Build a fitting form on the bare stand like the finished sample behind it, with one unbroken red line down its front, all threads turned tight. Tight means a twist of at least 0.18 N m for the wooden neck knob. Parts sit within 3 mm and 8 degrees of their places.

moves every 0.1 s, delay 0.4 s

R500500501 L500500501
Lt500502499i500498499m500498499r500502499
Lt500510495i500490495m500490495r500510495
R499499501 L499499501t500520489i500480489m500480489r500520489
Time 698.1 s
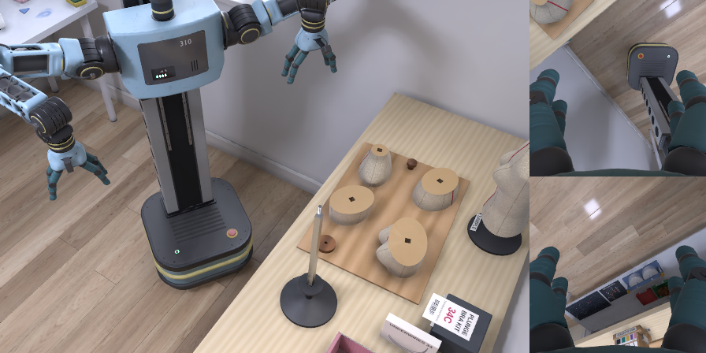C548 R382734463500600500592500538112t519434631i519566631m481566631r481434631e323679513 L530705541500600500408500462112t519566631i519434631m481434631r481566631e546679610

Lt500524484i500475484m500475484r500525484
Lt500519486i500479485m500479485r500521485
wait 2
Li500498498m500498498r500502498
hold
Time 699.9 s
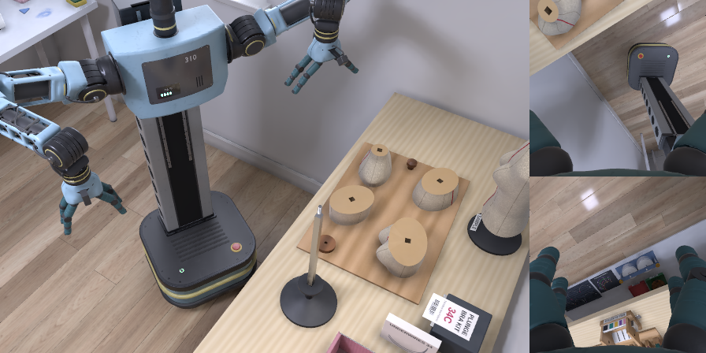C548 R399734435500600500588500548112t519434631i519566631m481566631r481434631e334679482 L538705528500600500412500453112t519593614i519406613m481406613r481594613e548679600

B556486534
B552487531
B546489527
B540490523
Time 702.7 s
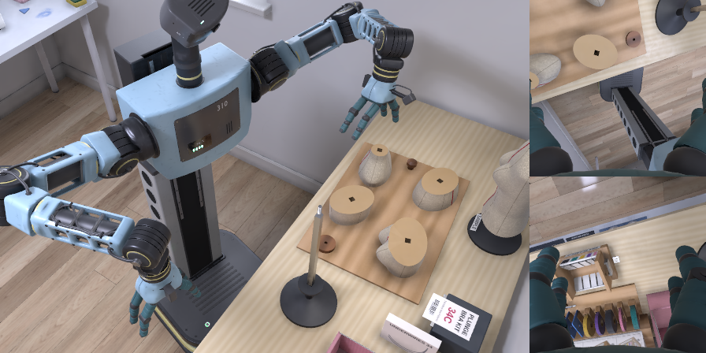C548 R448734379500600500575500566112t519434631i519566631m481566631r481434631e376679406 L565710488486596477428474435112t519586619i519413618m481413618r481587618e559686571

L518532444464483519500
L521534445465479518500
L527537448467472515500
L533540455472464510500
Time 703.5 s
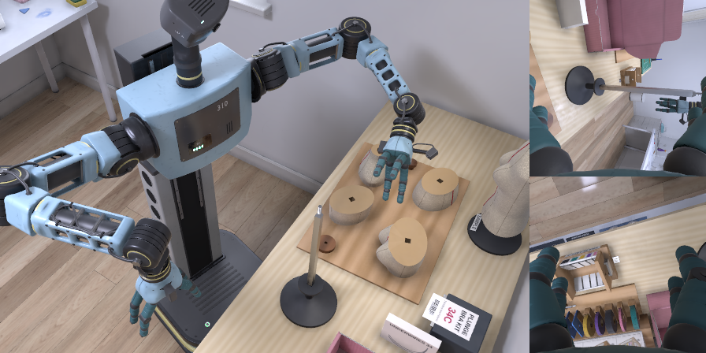C548 R448734379500600500575500566112t519434631i519566631m481566631r481434631e376679407 L575729449472538412470409471112t519585620i519416620m481416620r481584620e562697569

L531526534520456484500e502500497
L528524538524460485500e506497490
L525521541527462487500e508495483
L523519542529464489500e509494477
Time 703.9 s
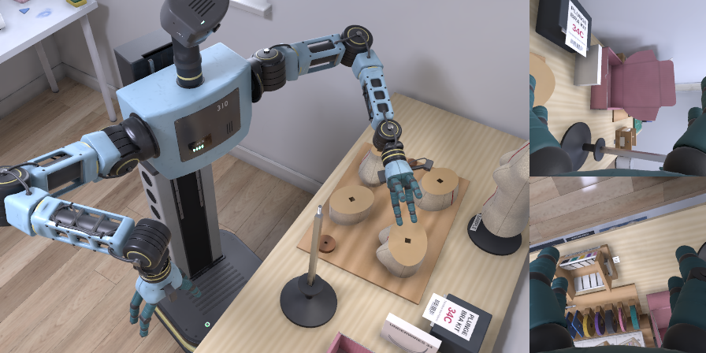C548 R448734379500600500575500566112t519434631i519566631m481566631r481434631e376679407 L589741444521528406480407468112t519585620i519416620m481416620r481584620e563703568

Re501498501 L522516543530466492500e511492471
L521516544530467494500
L522515544531468497500
L522515544531468499500
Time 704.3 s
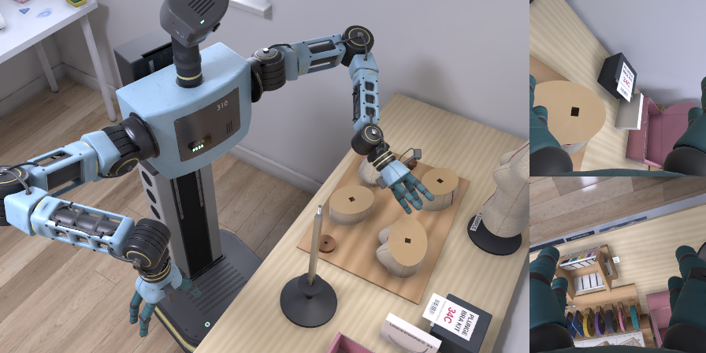C548 R448734379500600500575500566112t519434631i519566631m481566631r481434631e376679406 L599749456562541433487421440112t519585620i519416620m481416620r481584620e563703567

L521515544531468502500
L520515544530469504500
L520515544529470507500
L520515543527471509500
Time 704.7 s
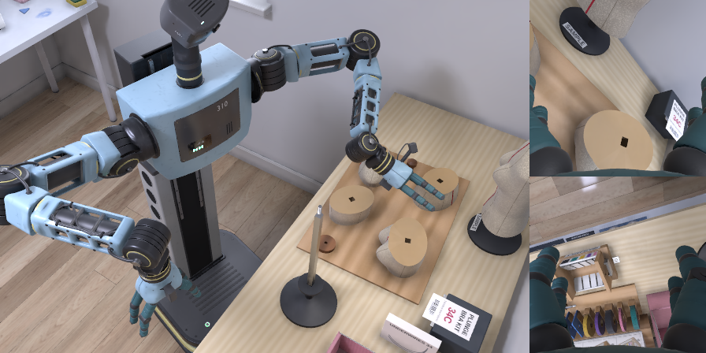C548 R448734379500600500575500566112t519434631i519566631m481566631r481434631e376679407 L607754470581552474508445417112t519585620i519416620m481416620r481584620e566701558

L518515540524474510500
L515515534520478510500
L512513526514483508500
L509510519509488506500
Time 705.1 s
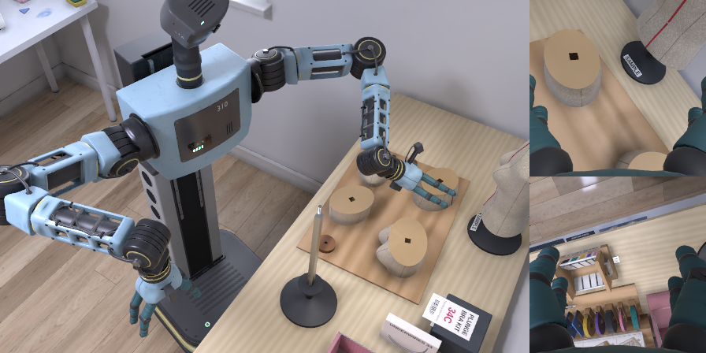C548 R448734379500600500575500566112t519434631i519566631m481566631r481434631e376679407 L614760485580557518539474412112t519585620i519416620m481416620r481584620e569700547

L505506512505493503500
hold
L500501503
hold
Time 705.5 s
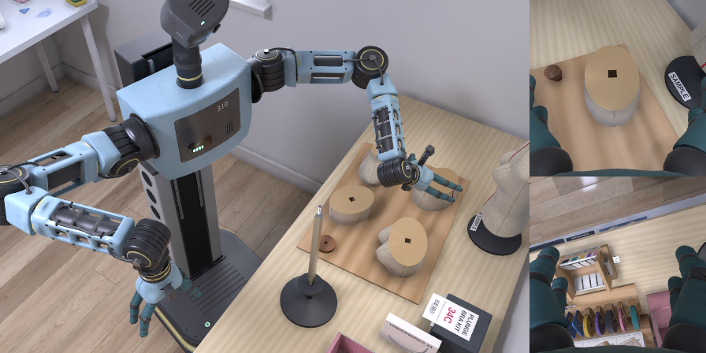C548 R448734379500600500575500566112t519434631i519566631m481566631r481434631e376679407 L619765495567558547560496420112t519585620i519416620m481416620r481584620e569702539

hold
hold
hold
hold
L499499502
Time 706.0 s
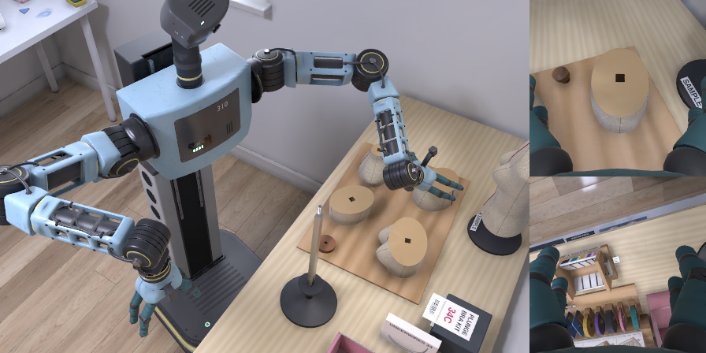C548 R448734379500600500575500566112t519434631i519566631m481566631r481434631e376679407 L620766498563557552563500423112t519585620i519416620m481416620r481584620e569703537

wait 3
L504508503t500496502i500505503m500505503r500495503
L509517506
L513526508t500496503i500505504m500505504
L514530510t500495503i500505504m500505504r500495503
L514532510i500505504m500505504r500495504e499511492
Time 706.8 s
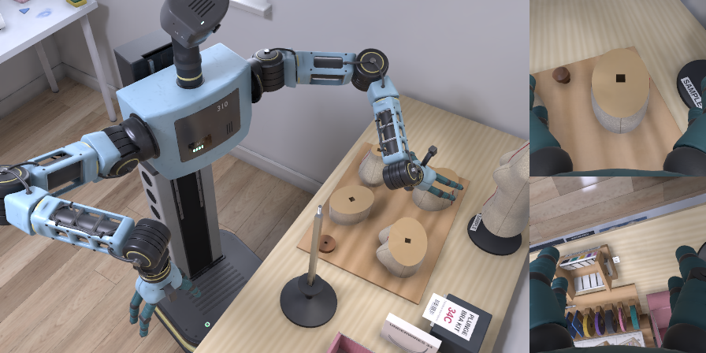C548 R448734379500600500575500566112t519434631i519566631m481566631r481434631e376679407 L620766498563557552563500423112t519585620i519416620m481416620r481584620e569702538

L513531511t500493504i500506504m500506504r500495503
L511529510i500507504m500507504r500495503
L510526510t500496503i500507504m500507504r500495503
L508522508t500496503i500507504m500507504r500496503
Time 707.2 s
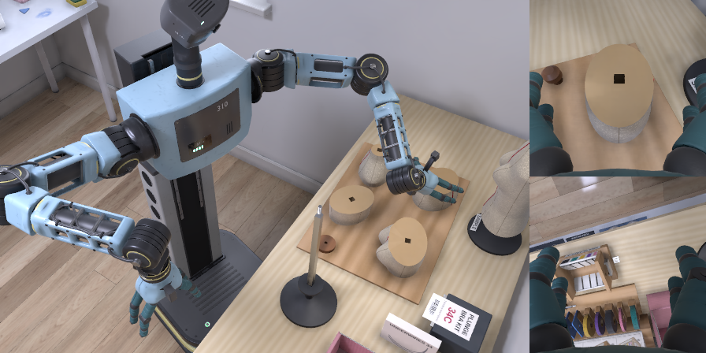C548 R448734379500600500575500566112t519434631i519566631m481566631r481434631e376679407 L623773500563557552564500423112t519580623i519421624m481421624r481580622e569705536

L506516506t500496503i500506503m500506503r500496503
L503509504t500495503i500506502m500506502r500496503
Lt500494503i500506501m500506501r500495503
Lt500494502r500494502
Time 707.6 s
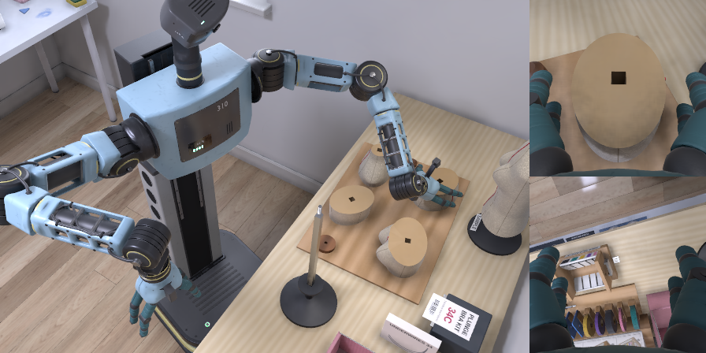C548 R448734379500600500575500566112t519434631i519566631m481566631r481434631e376679407 L628783503563557552564500423112t519573627i519429629m481429629r481573627e569709534

Lt500494501i500505500m500505500r500493502
Lt500495501i500504500m500505500r500494501
Lt500495500i500504500m500505500r500494500
Lt500495500i500504500m500499500r500499500
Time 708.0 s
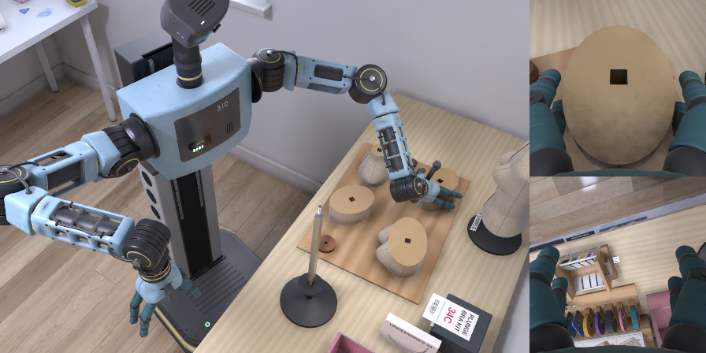C548 R448734379500600500575500566112t519434631i519566631m481566631r481434631e376679407 L629786504563557552563500423112t519567630i519436631m481436631r481569630e569711533

Li500504500r500500501
Lt500496500i500504500
Lt500499500i500499500m500502501r500497501
Lt500489502i500516502m500519504r500480504
Lt500477502i500535501m500538503r500462503
Lt500468501i500549496m500551499r500450500
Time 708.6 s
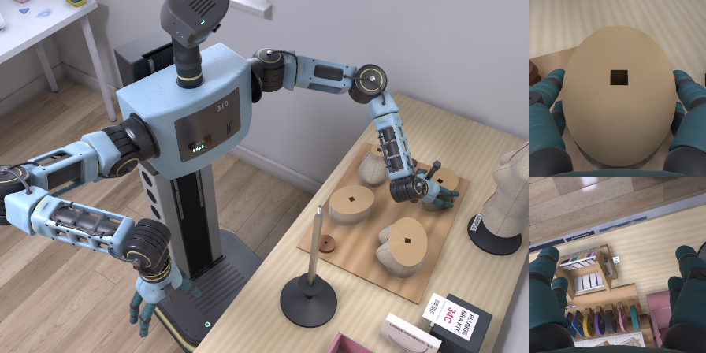C548 R448734379500600500575500566112t519434631i519566631m481566631r481434631e376679407 L629787504563557552563500423099t519559631i519443631m481437631r481565631e569711533

L500499501
L500492501
L499484501500499500500
L494476499499496501500
L487473496498492502500
L477474491496486504500
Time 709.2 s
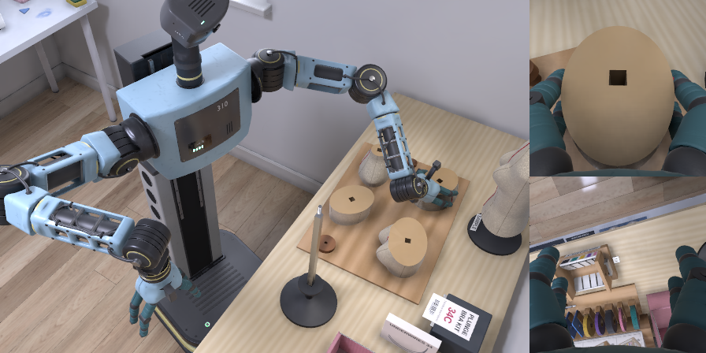C548 R448734379500600500575500566112t519434631i519566631m481566631r481434631e376679407 L629786504563557552563500423094t519555632i519445632m481439631r481561632e569711533

L469478488495481505500
L467482486495480505500
L469485487495481505500
L475489490497484504500
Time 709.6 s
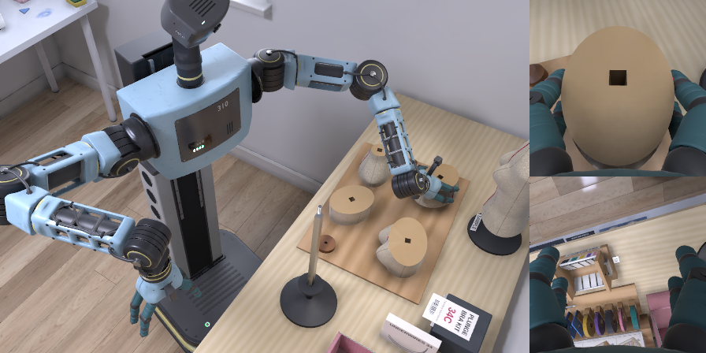C548 R448734379500600500575500566112t519434631i519566631m481566631r481434631e376679407 L628781504561558553566500425094t519555632i519445632m481439631r481561632e569709535

L481492493497488502500
L488495496
hold
hold
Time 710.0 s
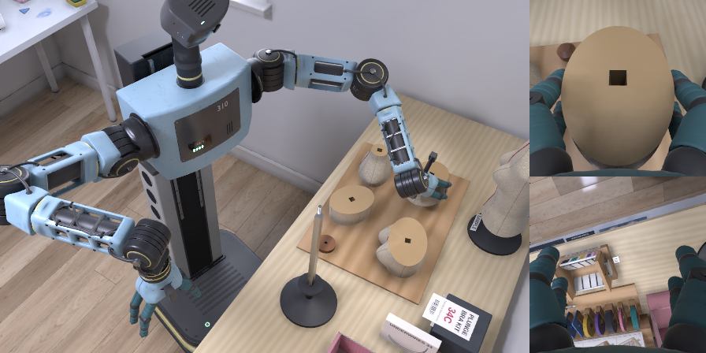C548 R448734379500600500575500566112t519434631i519566631m481566631r481434631e376679407 L618775500547564561579500439094t519555632i519445632m481439631r481561632e569707532

hold
hold
L492496497499494501500
L483492494497489502500
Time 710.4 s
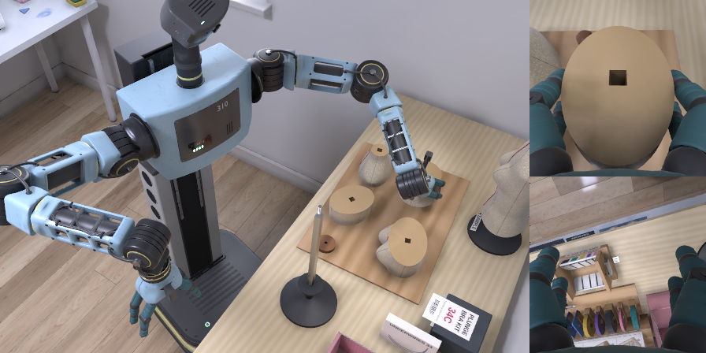C548 R448734379500600500575500566112t519434631i519566631m481566631r481434631e376679407 L613773498539567563585500447094t519555632i519445632m481439631r481561632e569707531

L471485488495480503500e498495487
Re500502499 L461480483494474503500e498491483
L454475479493468503500e497484480
Re501501500 L449471477493465503500e496478480
L447466476492462502500e496472482
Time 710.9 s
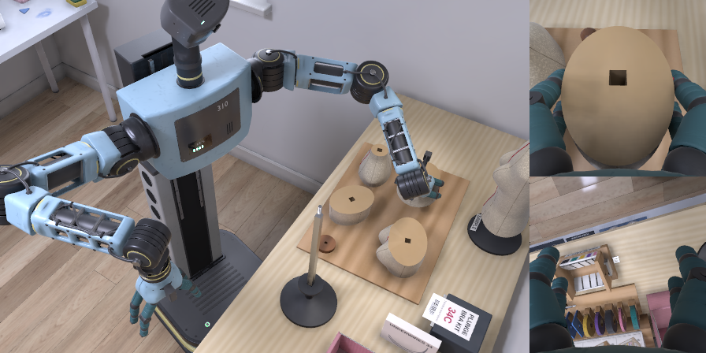C548 R448734379500600500575500566112t519434631i519566631m481566631r481434631e376679407 L612772497535568564588500452094t519555632i519445632m481439631r481561632e569707530

L447463475493461501500e494467485
L448461475493460500500e495470489
L449459475494460500500e496476495
L449457474495460500500e497481500
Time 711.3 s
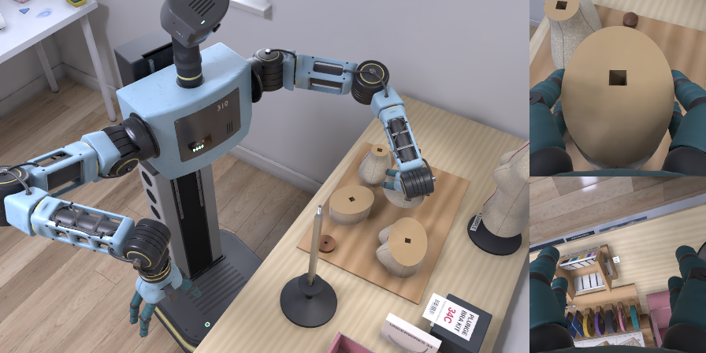C548 R448734379500600500575500566112t519434631i519566631m481566631r481434631e376679407 L598766492513574566598500480094t519555632i519445632m481439631r481561632e568703525

L450455474496460500500e498484502
L452453474497460500500e498484505
L453452474498460500500e498484506
L455450474499460501500e497482507
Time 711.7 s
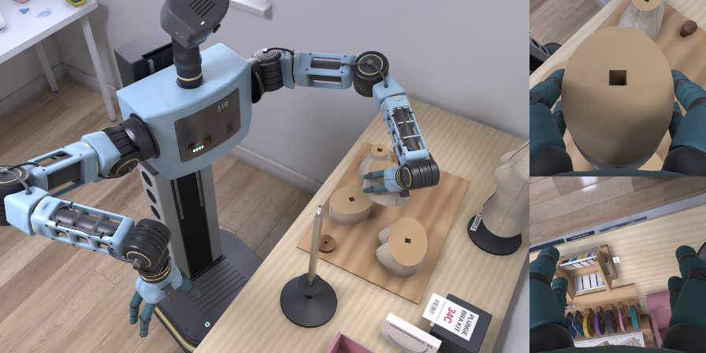C548 R448734379500600500575500566112t519434631i519566631m481566631r481434631e376679407 L581755483486579560598500522094t519555632i519445632m481439631r481561632e567693522

L456449474499461501500
L458447474500461501500
L459446473500462502500
L461445472500462503500
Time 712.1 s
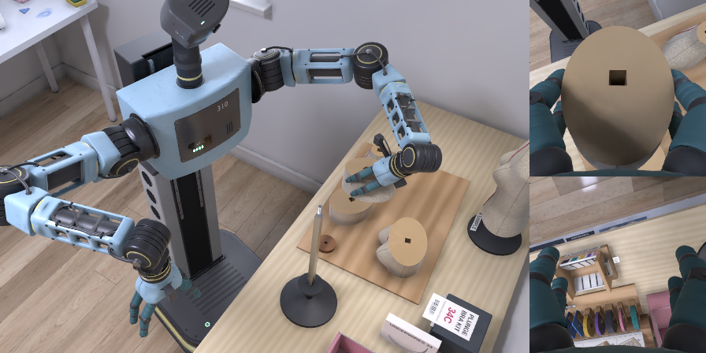C548 R448734379500600500575500566112t519434631i519566631m481566631r481434631e376679407 L566742475464582546580501560094t519555632i519445632m481439631r481561632e566688524

L463444472500462504500
L464443471500462505500
L466443470500462506500
L468443469500462507500e496489505
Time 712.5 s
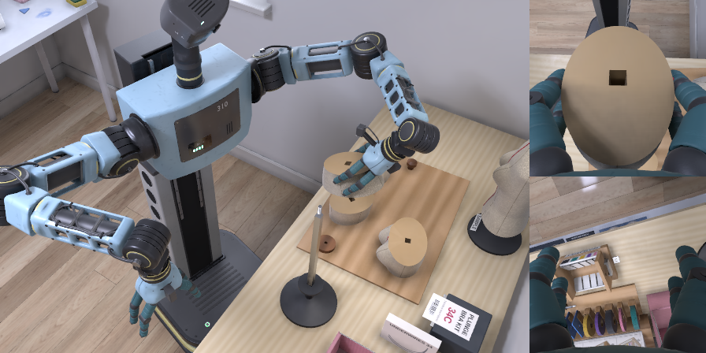C548 R448734379500600500575500566112t519434631i519566631m481566631r481434631e376679407 L552726466449582527549502587094t519555632i519445632m481439631r481561632e565682527

L470443468499462508500e499497502
L473445466498461509500e501502500
L476447464497461510500e501504498
L480453461495461511500
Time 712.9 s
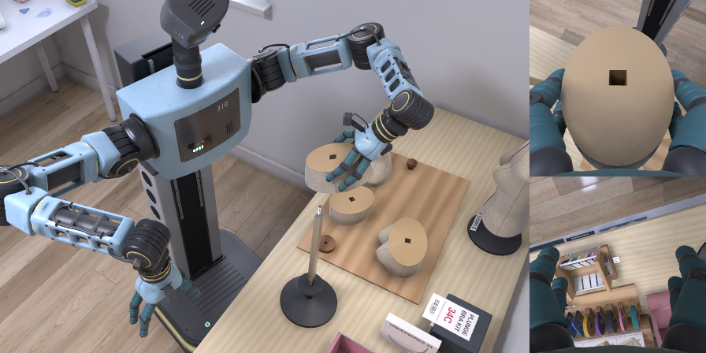C548 R448734379500600500575500566112t519434631i519566631m481566631r481434631e376679407 L541709456440580504510503599094t519555632i519445632m481439631r481561632e564677529

L483460458494462512500
L488472455493463512500
L492484454492465511500
L496498456492469510500
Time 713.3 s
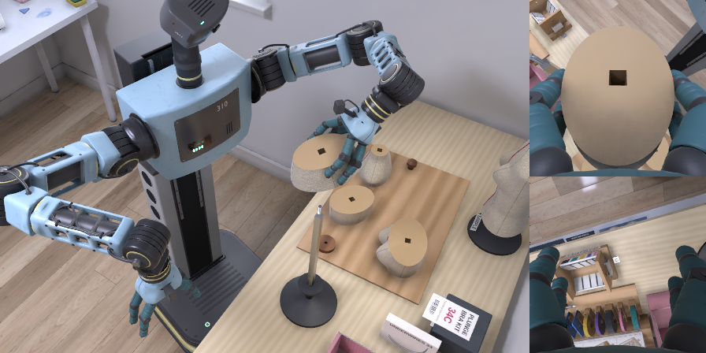C548 R448734378500600500575500566112t519434631i519566631m481566631r481434631e376679407 L532692444438575478469503595094t519555632i519445632m481439631r481561632e563676529

L500508461493474508500
L501512471494481506500
L502511480496487504500
L501507489497492502500
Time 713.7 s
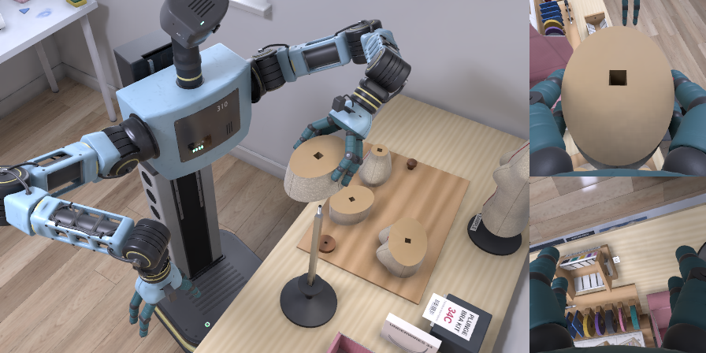C548 R448734379500600500575500566112t519434631i519566631m481566631r481434631e376679407 L527682430444566450434502575094t519555632i519445632m481439631r481561632e562674529

hold
hold
hold
hold
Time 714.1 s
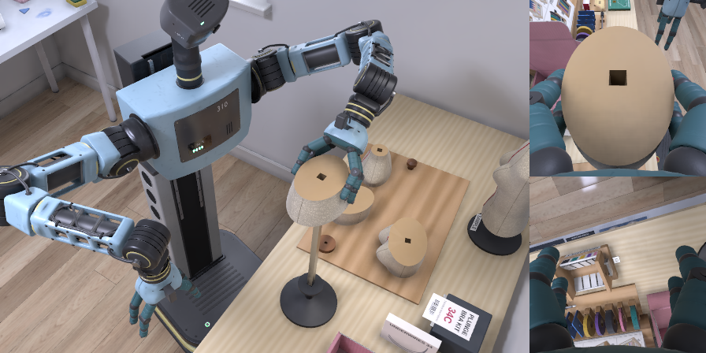C548 R448734378500600500575500566112t519434631i519566631m481566631r481434631e376679407 L528685418454559434418500558094t519555632i519445632m481439631r481561632e562674528

L501503502
L502507502499501500500e501502501
L501511502
L501513502
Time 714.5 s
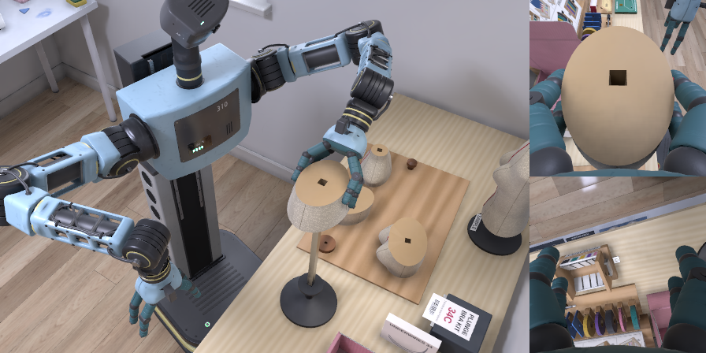C548 R448734378500600500575500566112t519434631i519566631m481566631r481434631e376679407 L528686417456558431416501555094t519555632i519445632m481439631r481561632e562675528

L500514502
L500514502
L499514502
L500514502
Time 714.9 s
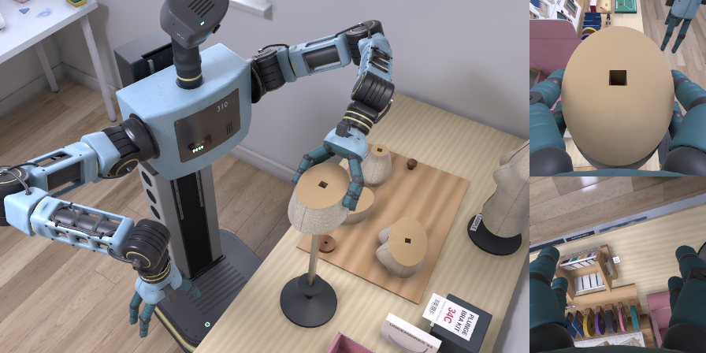C548 R448734378500600500575500566112t519434631i519566631m481566631r481434631e376679407 L528688417455557431417501555094t519555632i519445632m481439631r481561632e563675528

L500514502
L500514502
L499514502
L499512502
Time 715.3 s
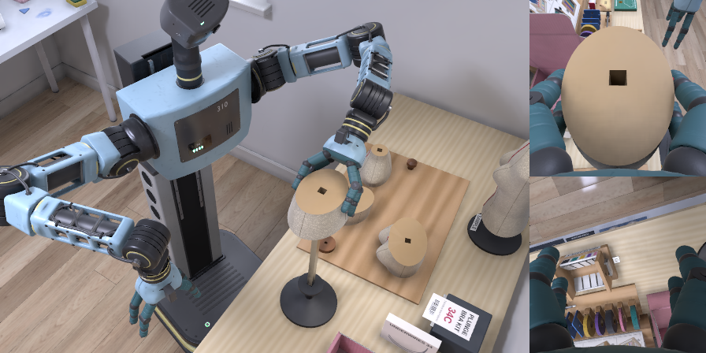C548 R448734378500600500575500566112t519434631i519566631m481566631r481434631e376679407 L528692417455557431417501555094t519555632i519445632m481439631r481561632e564677529

L500509502
hold
hold
hold
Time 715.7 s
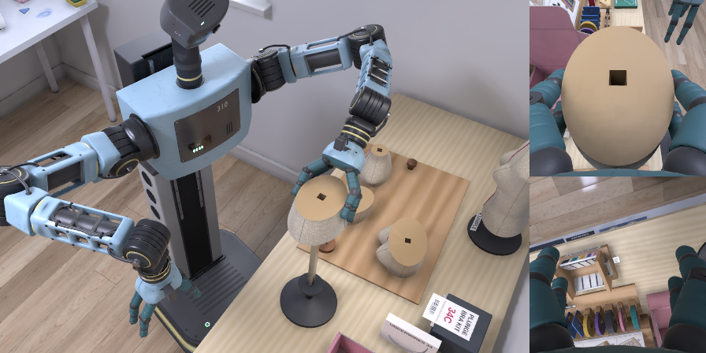C548 R448734378500600500575500566112t519434631i519566631m481566631r481434631e376679407 L528698417455557431417501555094t519555632i519445632m481439631r481561632e564679530

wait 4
L500498502
hold
hold
L499508502
L499519502e502504501
L500533502
L500544502
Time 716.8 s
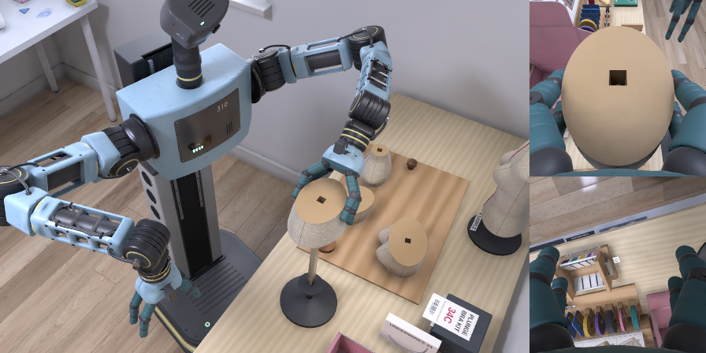C548 R448734378500600500575500566112t519434631i519566631m481566631r481434631e376679407 L528700417455557431417501555094t519555632i519445632m481439631r481561632e565680530

L500554502
L500559502
L500562502e505522498
L500563502
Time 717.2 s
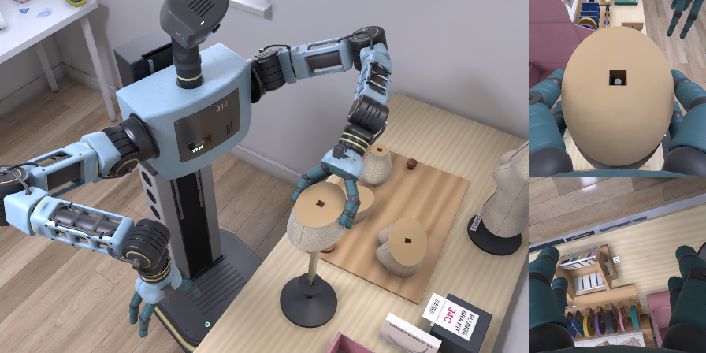C548 R448734378500600500575500566112t519434631i519566631m481566631r481434631e376679407 L528703417455557431417501555094t519555632i519445632m481439631r481561632e565681530

L500564502
L500564502
L500563502
L500562502e501527492
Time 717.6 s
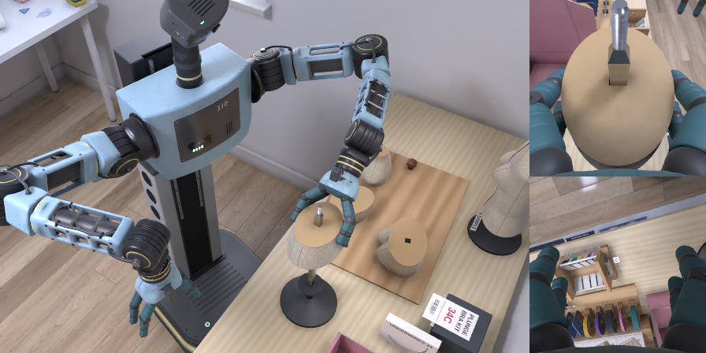C548 R448734378500600500575500566112t519434631i519566631m481566631r481434631e376679407 L528722417455557431417501555094t519555632i519445632m481439631r481561632e567688530

L500557502
L500551502
L500542502
L500532502
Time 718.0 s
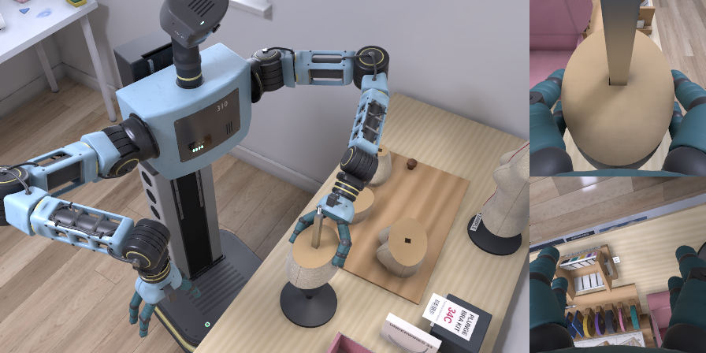C548 R448734378500600500575500566112t519434631i519566631m481566631r481434631e376679407 L528742417455557431417501556094t519555632i519445632m481439631r481561632e568696529

L500523502
L500516502
L500509502
hold
